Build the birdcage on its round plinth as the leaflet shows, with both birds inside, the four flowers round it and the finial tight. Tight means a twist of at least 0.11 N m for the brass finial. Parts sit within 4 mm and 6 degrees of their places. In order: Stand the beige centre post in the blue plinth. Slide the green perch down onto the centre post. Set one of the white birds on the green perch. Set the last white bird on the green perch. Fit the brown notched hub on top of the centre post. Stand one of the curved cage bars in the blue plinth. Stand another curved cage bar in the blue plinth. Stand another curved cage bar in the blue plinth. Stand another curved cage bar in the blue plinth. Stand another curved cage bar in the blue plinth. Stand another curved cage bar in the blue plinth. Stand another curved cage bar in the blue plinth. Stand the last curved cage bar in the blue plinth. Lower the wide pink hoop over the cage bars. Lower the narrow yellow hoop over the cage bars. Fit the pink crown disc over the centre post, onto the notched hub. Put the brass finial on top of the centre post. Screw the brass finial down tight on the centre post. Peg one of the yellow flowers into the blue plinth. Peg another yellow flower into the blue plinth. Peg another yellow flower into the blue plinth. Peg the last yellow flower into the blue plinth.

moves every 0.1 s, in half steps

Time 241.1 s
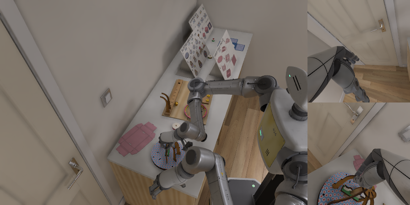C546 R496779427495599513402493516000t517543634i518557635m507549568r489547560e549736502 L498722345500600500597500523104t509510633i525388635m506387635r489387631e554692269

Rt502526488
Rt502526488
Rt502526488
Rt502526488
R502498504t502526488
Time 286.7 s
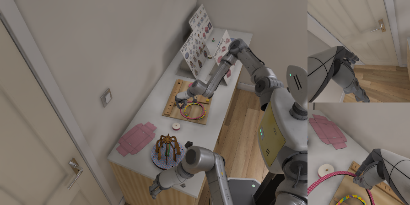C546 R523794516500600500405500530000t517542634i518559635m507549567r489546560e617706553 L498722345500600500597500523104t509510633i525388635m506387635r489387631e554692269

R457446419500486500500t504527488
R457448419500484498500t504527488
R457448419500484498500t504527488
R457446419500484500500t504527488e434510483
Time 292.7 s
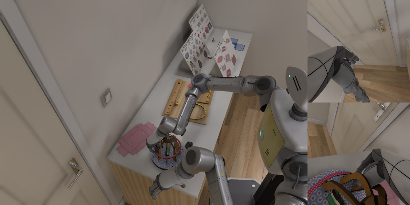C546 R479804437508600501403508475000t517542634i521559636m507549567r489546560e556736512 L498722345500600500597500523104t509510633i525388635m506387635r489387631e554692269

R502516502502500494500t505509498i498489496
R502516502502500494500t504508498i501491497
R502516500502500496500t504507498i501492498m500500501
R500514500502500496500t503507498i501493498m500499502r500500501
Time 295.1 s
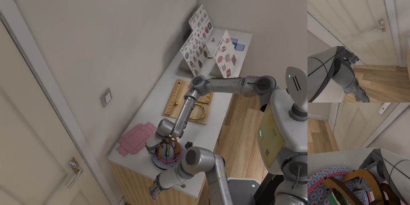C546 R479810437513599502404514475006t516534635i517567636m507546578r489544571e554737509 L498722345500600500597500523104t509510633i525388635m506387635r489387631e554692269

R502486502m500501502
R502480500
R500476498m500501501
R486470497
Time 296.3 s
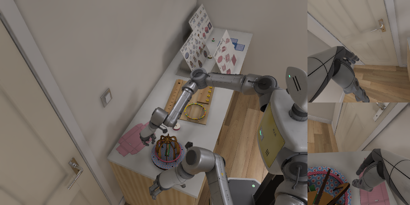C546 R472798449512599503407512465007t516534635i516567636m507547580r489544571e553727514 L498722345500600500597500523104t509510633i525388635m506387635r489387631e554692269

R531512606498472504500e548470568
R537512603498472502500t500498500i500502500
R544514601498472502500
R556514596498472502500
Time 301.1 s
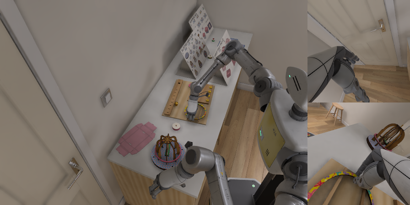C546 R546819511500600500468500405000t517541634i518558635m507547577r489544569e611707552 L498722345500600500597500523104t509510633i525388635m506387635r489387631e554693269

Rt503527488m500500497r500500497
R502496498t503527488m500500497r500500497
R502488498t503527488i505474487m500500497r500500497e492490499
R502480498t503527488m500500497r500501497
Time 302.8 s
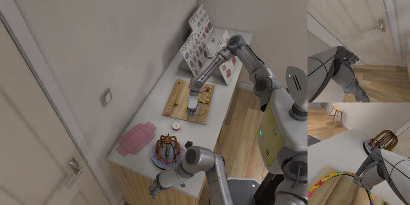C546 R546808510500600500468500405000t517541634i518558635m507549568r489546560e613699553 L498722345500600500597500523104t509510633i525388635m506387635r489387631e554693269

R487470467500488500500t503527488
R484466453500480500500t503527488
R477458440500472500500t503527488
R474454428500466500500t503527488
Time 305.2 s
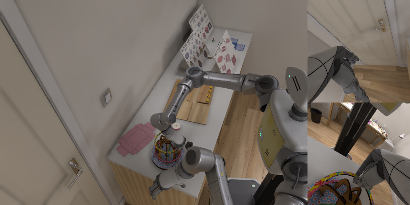C546 R515786431501600502586500449000t517541634i518558635m507549568r489546560e545716505 L498722345500600500597500523104t509510633i525388635m506387635r489387631e554693269

R502514500t502527488
Rt502527488
Rt502527488
Rt502527488
Rt502527488
Rt502527488
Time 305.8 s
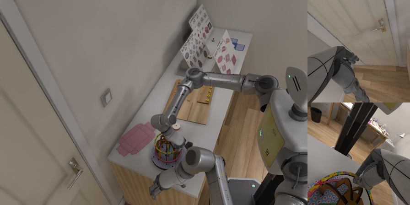C546 R515787431500600502586501449000t517541634i518558635m507549568r489546560e545717505 L498722345500600500597500523104t509510633i525388635m506387635r489387631e554693269

R502498504t502527488
Rt502527488
Rt502527488
Rt502527488
Rt502527488
Rt502527488
R502504502t502527488
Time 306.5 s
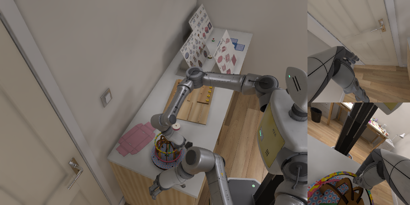C546 R515787432500600502586501449000t517541634i518558635m507549568r489546560e545717505 L498722345500600500597500523104t509510633i525388635m506387635r489387631e554693269

R502516502t502527488
R502526502t502527488
R502532500t502527488
R502530500500498502500t502527488
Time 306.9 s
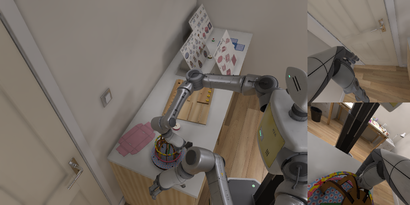C546 R515794432501600502586500449000t517541634i518558635m507549568r489546560e545721504 L498722345500600500597500523104t509510633i525388635m506387635r489387631e554693269

R502524502t502527488
R502514502t502527488
Rt502527488
R502500500t502527488
Rt502527488
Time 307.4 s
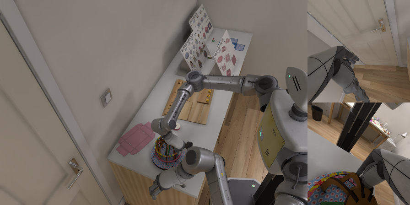C546 R515797432500600502586501450000t517541634i518558635m507549568r489546560e545723504 L498722345500600500597500523104t509510633i525388635m506387635r489387631e554693269

Rt502527488
Rt501514495i503486495
Rt500499500i500499500
Ri499500500
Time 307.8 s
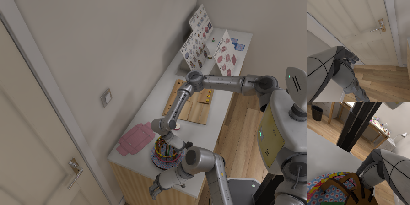C546 R515797432500600502586501450000t517540634i518560636m507549568r489546560e545723504 L498722345500600500597500523104t509510633i525388635m506387635r489387631e554693269

Rt500499500i499500499
Ri500501499
Rt500500499
Rt499496500i499505500m500500501r500500501
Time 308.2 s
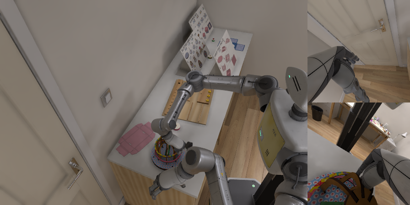C546 R515797432500600502586501450000t517539634i517561635m507549568r489546560e545723504 L498722345500600500597500523104t509510633i525388635m506387635r489387631e554693269

Rt499494500i499507500m500500502r500498505
Rt499495500i499506500m500499508r500499506
Rt500499500i500502500m500499505r500499506
R502496502m499499507r500499506
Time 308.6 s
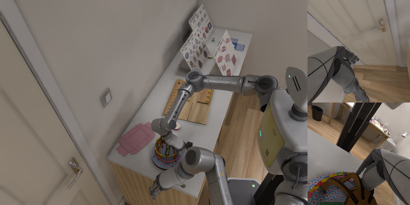C546 R515797432500600502586501450007t516534634i517567635m507547574r489545567e545723504 L498722345500600500597500523104t509510633i525388635m506387635r489387631e554693269

R502490502m499500506
R502482502r500499503
R504476500e496482500
R508470497m500500501r500500501
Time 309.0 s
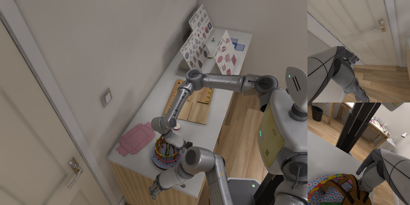C546 R515793432500600502586501450006t516535634i517567635m506547579r489543571e545721504 L498722345500600500597500523104t509510633i525388635m506387635r489387631e554693269

R517464493
R529460486
R538456479
R535456481
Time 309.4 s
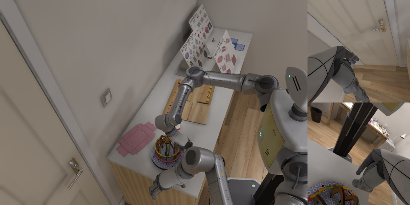C546 R520785428499600502586502450006t516535634i517567635m507547580r489544571e545716506 L498722345500600500597500523104t509510633i525388635m506387635r489387631e554693269

R519462492
R506462500
R502452502
R502444502e496464502
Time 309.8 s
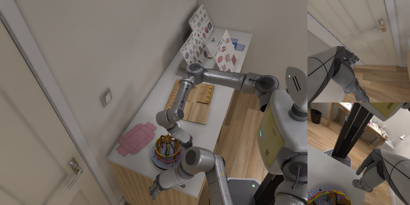C546 R522774427499600502586501450006t516535634i517567635m507547580r489544571e545712508 L498723345500600500597500523104t509510633i525388635m506387635r489387631e554693269

R502448502
R502458500
R502470500
R502480502
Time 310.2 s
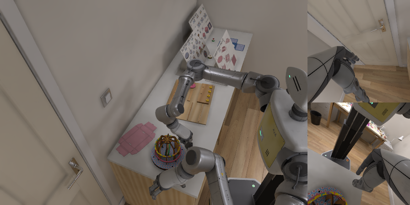C546 R522766427499600502586501450006t516535634i517567635m507547580r489544571e545706508 L498722345500600500597500523104t509510633i525388635m506387635r489387631e554693269

hold
hold
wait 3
Rt499495502i500507502m500500505
Rt497482503i501520503m499504522
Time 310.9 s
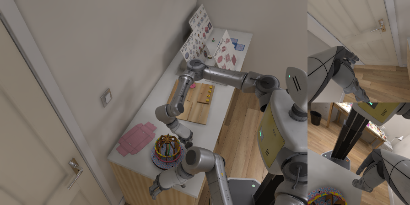C546 R522765427500600502586501450008t516534634i517568636m507547581r489544571e545705508 L498722345500600500597500523104t509510633i525388635m506387635r489387631e554693269

Rt495467501i503533502m498528546
Rt494464498i506533499m499553548
Rt496472496i506525496m501554530
Ri506513497m502539509
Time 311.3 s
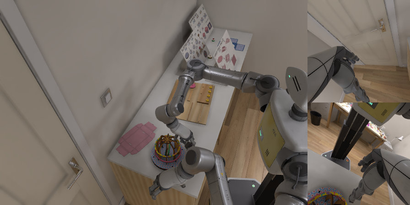C546 R522765427500600502586501450089t509495635i522606637m505594635r489544571e545705508 L498722345500600500597500523104t509510633i525388635m506387635r489387631e554693269

Rm502519500
hold
R502496502t500503501i501500500m500498500
R502486502t501506501i500495500m500492500
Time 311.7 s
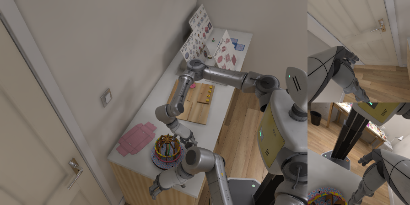C546 R522765427500600502586501450104t509490633i526612635m507612635r489544571e545705508 L498722345500600500597500523104t509510633i525388635m506387635r489387631e554693269

R502472500t501509500i500492500m500489500
R502454500t502510500i500491500m500489500
R502440502t502510500i500491500m500489500
R502434502t501505500i500495500m500495500
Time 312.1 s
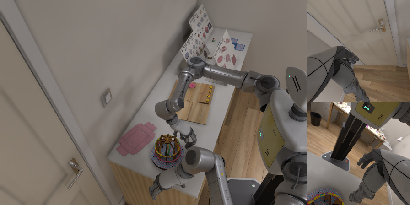C546 R522756427499600502586501450081t511502634i526601636m507597635r489544571e545700508 L498722345500600500597500523104t509510633i525388635m506387635r489387631e554693269

R502436502t501504500i500495500m500496500e498462496 Le496502504
R502442502t501504500i500495500
R502454502t500506500i500497500m500496500
R502466502t500501500m500499500
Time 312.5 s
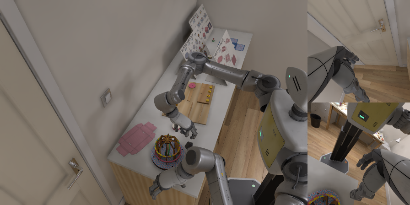C546 R522745427499600502586501450071t511507634i526595635m507594635r489544571e545693509 L498722345500600500597500523104t509510633i525388635m506387635r489387631e554693269

R502474502t500501500i500499500
Rt500499500m500501500
R502496500m500501500
hold
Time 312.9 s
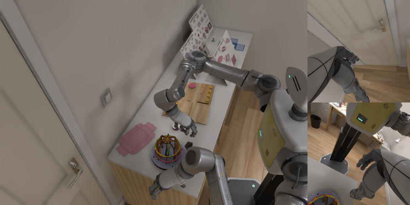C546 R522740427500600502586501450069t512508634i526594635m507593635r489544571e545692508 L498722345500600500597500523104t509510633i525388635m506387635r489387631e554693269

hold
hold
R502500502500502500500
R496502504498506500500
R489504507494512500500e503522508
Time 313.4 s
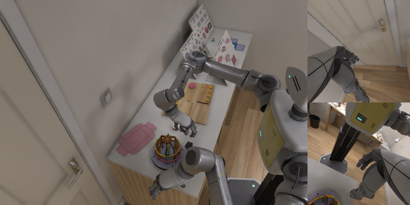C546 R522741427500600502586501449069t512508634i526594635m507593635r489544571e545692509 L498722345500600500597500523104t509510633i525388635m506387635r489387631e554693269

R481508512492518499500e505536514
R475514516490524499500e512542521
R468520523488530501500e520554524
R460522531488536499500e525566530 Le496506502
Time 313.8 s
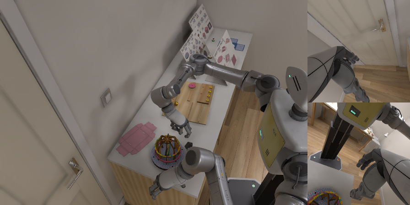C546 R515744430500600494575496433069t512508634i526594635m507593635r489544571e548701514 L498723345500600500597500523104t509510633i525388635m506387635r489387631e554692269

R455526544488542497500e533568535
R452534556486548497500e539576537
R448538573486554495500e549574540
R449548590487558493500e560578541
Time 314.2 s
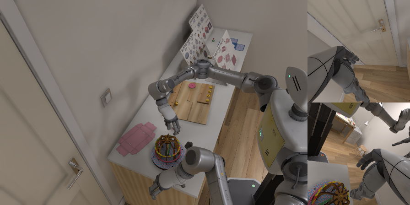C546 R504751442500599484546486412069t512508634i526594635m507593635r489544571e558717523 L498722345500600500597500523104t509510633i525388635m506387635r489387631e554693269

R453554610489564493500e570582540
R460562630491568491500e580578542
R470568651491570489500e588570541
R484572668495572488500e595562538
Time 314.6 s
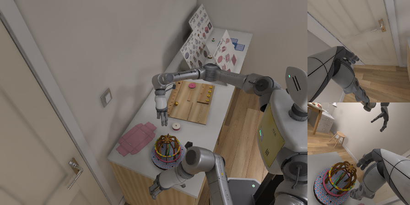C546 R494764470498597476496476403069t512508634i526594635m507593635r489544571e575733532 L498722345500600500597500523104t509510633i525388635m506387635r489387631e554693269

R501576685499574488500e601554536
R522576695501574486500e605546532
R543574703503574486500e607536529
R561568704505572488500e606526525
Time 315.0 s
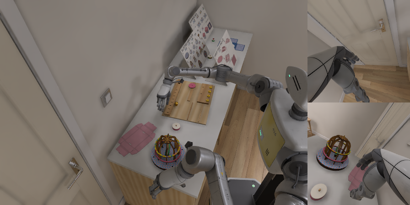C546 R498781512496597477442479421069t512508634i526594635m507593635r489544571e599743540 L498722345500600500597500523104t509510633i525388635m506387635r489387631e554693269

R579560702507568487500e604518522
R594548695509564487500e600508518
R603538684511560489500e593500514
R608526670513556489500e585492511
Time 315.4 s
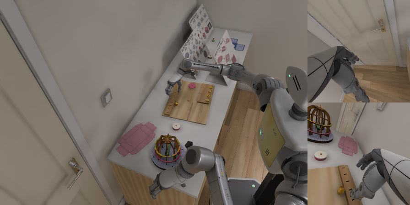C546 R515791551495598482412487453069t512508634i526594635m507593635r489544571e622745544 L498722346500600500597500523104t509510633i525388635m506387635r489387631e554693269

R611514651513550489500e577488508
R607504634513542491500e569484506
R598496616513536493500e559482505
R586492595513532493500e548484504
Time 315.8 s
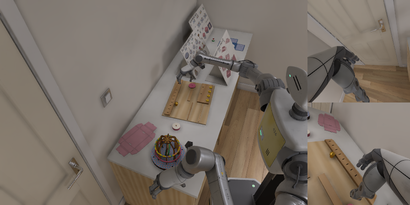C546 R541794587497600493401496490069t512508634i526594635m507593635r489544571e638742546 L498722346500600500597500523104t509510633i525388635m506387635r489387631e554693269

R572490574512526495500
R557490554508518495500
R539492535506512496500
R519494516504506498500
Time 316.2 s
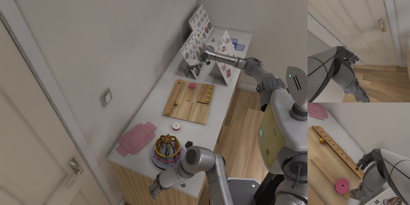C546 R554793601500600499400500506069t512508634i526594635m507593635r489544571e645739546 L498722345500600500597500523104t509510633i525388635m506387635r489387631e554693269

R508496503502502500500
hold
hold
hold
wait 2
